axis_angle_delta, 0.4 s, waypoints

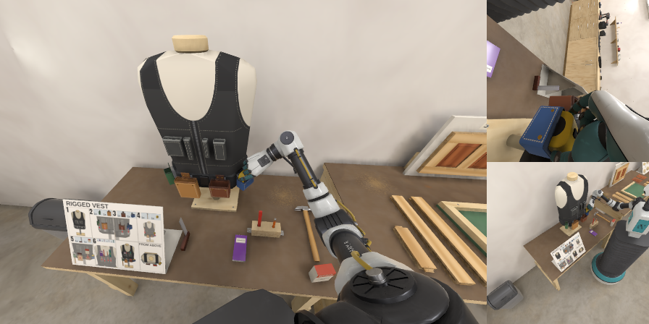R 525 -270 316, 59 28 -76, -41 91 2, 38, tips 16 12 124, 16 84 126, 6 45 62, -10 43 56, -22 41 51. Base. Head -25 39. Camera 73 -41 802, 70 -33 -64, -42 -91 0

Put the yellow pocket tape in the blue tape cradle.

position: 0.0 0.0 0.0; gripper: 4.7; thumb: 0.0 -0.9 0.0; index: 0.0 0.8 0.0; middle: 0.0 0.0 0.1; ring: 0.0 0.0 0.1; little: 0.1 -0.1 0.1
base: 0.0 0.0 0.0
head: -0.1 0.0
